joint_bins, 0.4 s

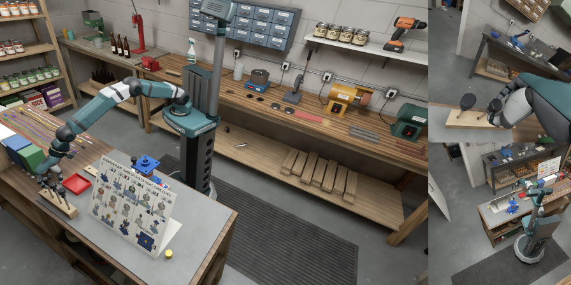R joints -3 59 57 26 17, 825 69 182, 3 18 -98, 98 -18 0, 20, tips 15 22 124, 15 71 125, 6 43 74. Torso joints 675. Base. Camera 857 1003 1008, -60 -52 -61, -70 70 9

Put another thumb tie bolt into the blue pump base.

128 128 128 128 128 31 128 132 128 128 124 128 128 128 128 128 128 128 128
